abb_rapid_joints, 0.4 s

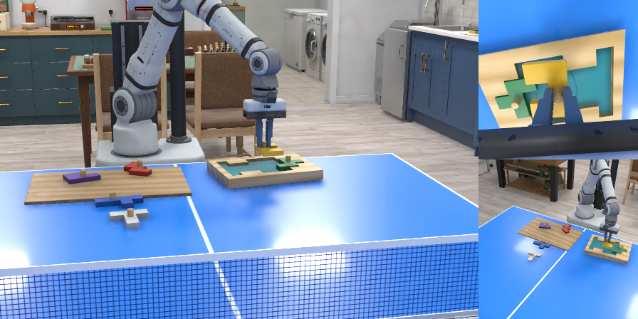R joints -42 24 100 0 56 36, 450 347 123, -1 -1 -100, 9 -100 1, 13. Torso joints 405. Camera 2318 -30 581, -95 16 -26, 16 99 0
MoveAbsJ [-41.6,23.9,100.2,-0.2,56.4,36.5], vmax, fine, tool0;
g_MoveTo 13.4;
Set_torso [405.0];

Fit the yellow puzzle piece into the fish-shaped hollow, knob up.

MoveAbsJ [-44.3,28.1,99.7,0.5,52.7,33.7], vmax, fine, tool0;
g_MoveTo 0.4;
